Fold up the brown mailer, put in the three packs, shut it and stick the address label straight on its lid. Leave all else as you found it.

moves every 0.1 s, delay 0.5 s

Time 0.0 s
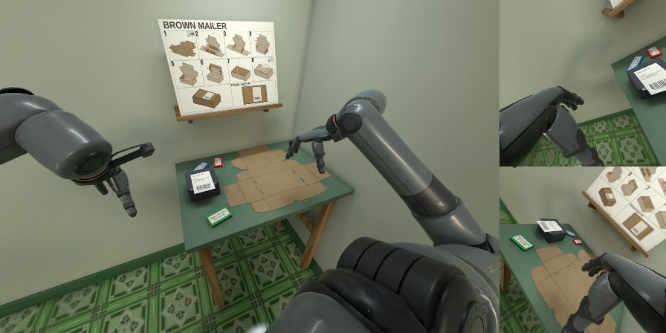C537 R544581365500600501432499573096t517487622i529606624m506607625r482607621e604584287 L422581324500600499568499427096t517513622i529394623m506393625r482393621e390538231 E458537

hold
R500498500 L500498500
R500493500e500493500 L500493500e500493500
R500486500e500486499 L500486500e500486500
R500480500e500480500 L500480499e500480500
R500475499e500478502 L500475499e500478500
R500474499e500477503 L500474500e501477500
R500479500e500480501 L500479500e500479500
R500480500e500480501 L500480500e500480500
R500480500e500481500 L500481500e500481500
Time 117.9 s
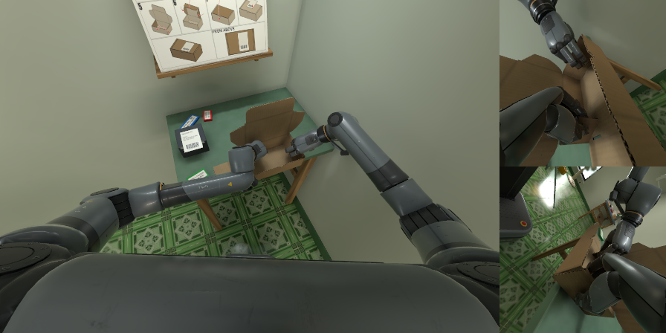C558 R550651364485590541406500466014t517537622i526569624m506568622r486543557e598598271 L501653355471588537423501436000t515458623i524444624m506447624r486457557e417602283 E502558

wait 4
R497501503499499501500t502518492i500494498m500496498
R498501503499499502500t503525488i500490497m500492496
R499501504499499502500t503526488i499489498
R499500504499499502500t503526488i499488497m500491497
R499500504
R500500503m500490497
R499500503500500501500
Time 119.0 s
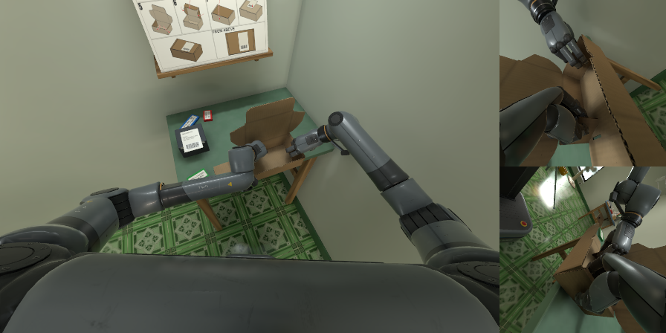C558 R550651365484590541406499465012t517539622i525568624m506567622r486543557e598598272 L502653355471588537423501436000t515458623i524444624m506447624r486457557e417602283 E502558

hold
hold
hold
hold
R499499503500499502500t504530483i499485495m500486494
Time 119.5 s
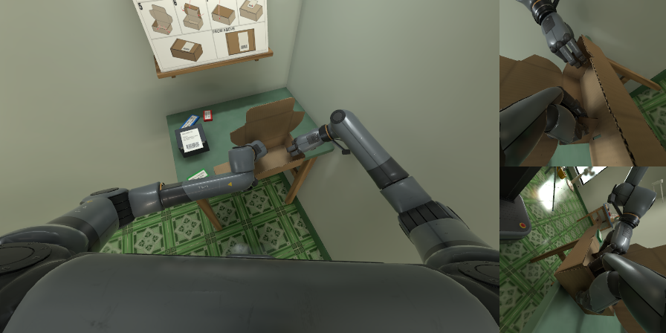C558 R551651365482590540407497464010t517541622i525568624m506567623r486543557e598598273 L502653355471588537423501436000t515458623i524444624m506447624r486457557e417602283 E502558

R500499504500498504500t504532482i499484495
R499499504500498505500t504532482i499485496m500486494
R499498503500498504500m500487494
R499498503500498504500m500486494
R499498504500499504500
R499498504500499504500 L498516500
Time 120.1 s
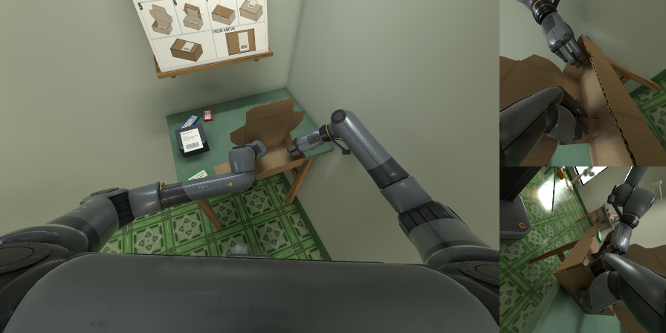C558 R551651365480589540407496463003t517544621i525563623m506564622r486543557e598598273 L502653355471588537423501436000t515458623i524444624m506447624r486457557e417602283 E502558

R500498503499499503500
R500498503499499503500
R499497503499498503500
R500498503499498503500m500485492
R500499503499499503500
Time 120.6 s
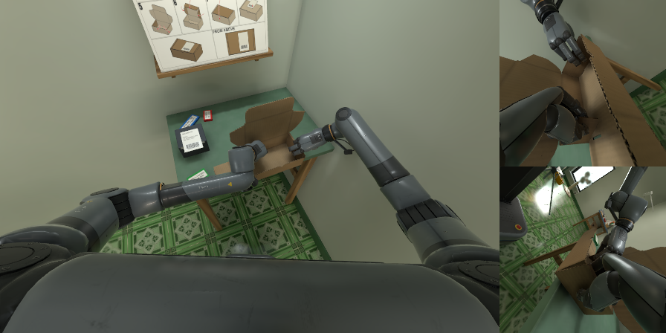C558 R552650366473588539409490460003t517544621i525563624m506564623r486543557e597598274 L502653355471588537423501436000t515458623i524444624m506447624r486457557e417602283 E502558

hold
hold
hold
hold
hold
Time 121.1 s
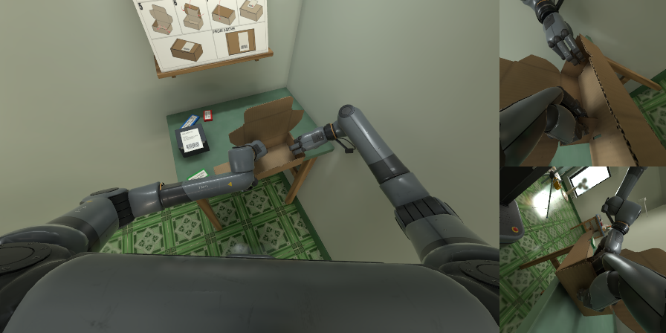C558 R552649366468587537411485458003t517545621i525564624m506565623r486543557e596597276 L502653355471588537423502436000t515458623i524444624m506447624r486457557e417602283 E502558

R498500503498501498500t504527485i499488495 L498514499
R498501503496502495500t504525487i500489496m500486493 L498512499
R497502502496502494500t503523488i500490497m500487493 L499511499t506471486m500515492
R497502501496502494500i500491497 L499509499
R496503501495502493500t503523488i500491497 L499506499
R496503500495502493500t503523489i500492497m500488494 L500505499
L500505499
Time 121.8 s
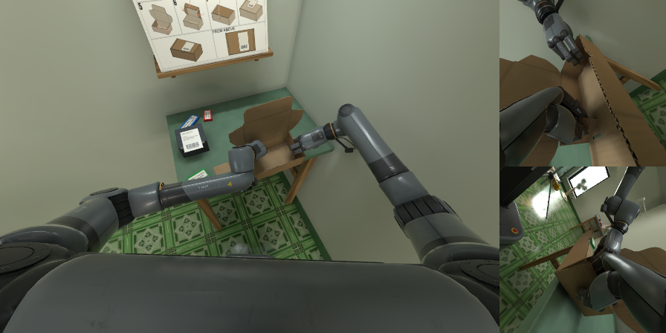C558 R551650366472590535409488460003t517544621i525564624m506565623r486542556e596597276 L501653355471588537423501436000t515458623i524444624m506447624r486457557e417602282 E502558

R497502500498501498500
Ri500494498m500490495
R498501499i500494498
Rt503523488i500494498
Rt503521490i500495499m500491496
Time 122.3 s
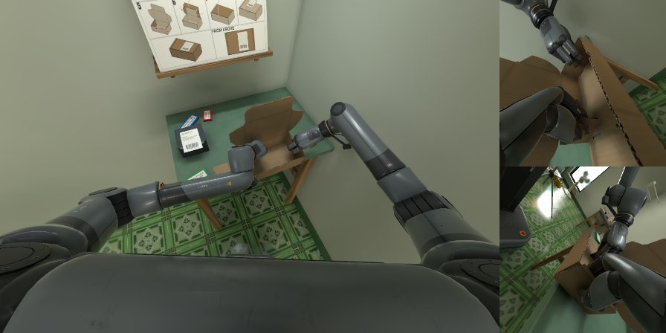C558 R551650366481593531407494463004t516542622i525563623m506563622r486543556e596595277 L501652354471589536423500436000t516458623i524444624m506447625r486457557e417602282 E502558

R497503500498499499500t503518492i501497499m500492496
R497504500t502516493i501498499m500493496
R497504500498499499500t502514494i501498500m500494497
R496504500498499498500t501513494i501499500
R496506500498499498500t501514494i501499500m500495498
R496507500499499498500i501499500
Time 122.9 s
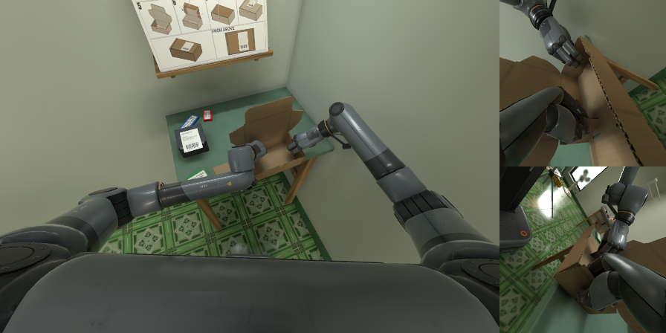C558 R551651366483594530407495463004t517542622i525563624m506563622r486543556e595595278 L501652354471589536423500436000t516459623i524444624m506447625r486457557e416602282 E502558

R497508499499500498500i501498500
R497509499498500498500i501498500
R497510499498500497500t501514495i501498500
R497511499498501497500i501498499
Ri501498499
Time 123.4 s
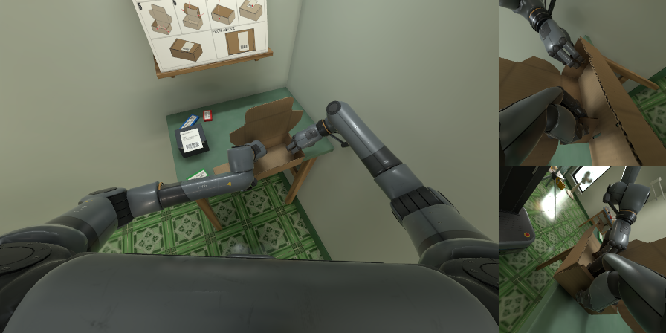C558 R550651366484594530408497461005t517542622i525563624m506563622r486543556e594595280 L501653354470589536423500436000t516459623i524444624m506447625r486457557e417602283 E502558

Rt502515494i500495498m500498500
hold
hold
Rm500498500 L501503501t502485494i499508497m500508496
L501501501499501500500t500501500i500501500m500501500
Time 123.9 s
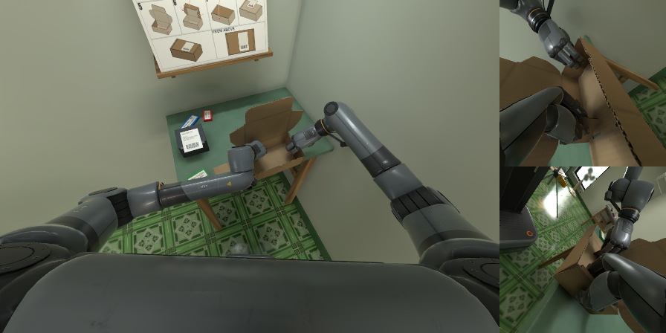C558 R550651367488595530407500462005t516541622i525563624m506563621r486543555e595595280 L501653354470589536423500436000t516458623i524444624m506447625r486457557e417602283 E502558

L501499501i500499500m500499500
L501498500499502499500t500501500i500498500m500498500
L499495499499505499500t500500499i500497500m500498500
L497494498499508499500t500501500i500497500m500497500
L497492497498508499500t501509500i501492500m500491500r500501504
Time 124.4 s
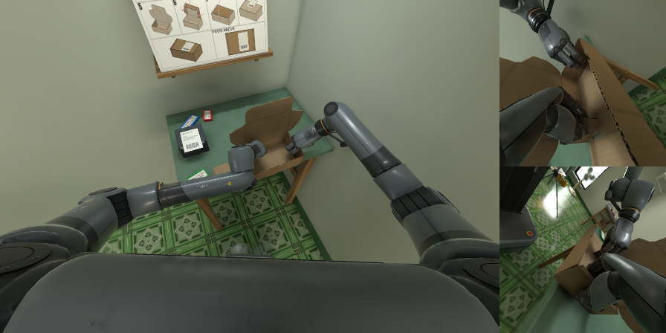C558 R550651367488595530407500462005t516541622i525562623m506563622r486543555e595595280 L501652354470589536423500437000t516460623i524443625m506446625r486457557e416602283 E502558

L499489495498507500500t501515500i501487500m500486499r500501505
L502485494t501518500i502484500m500483499r500501505
L504483493499500500500t501514500i501488500m500487500r500501505
L507480494499497499500i500495500r500501504
L507480495500496500500r500501503
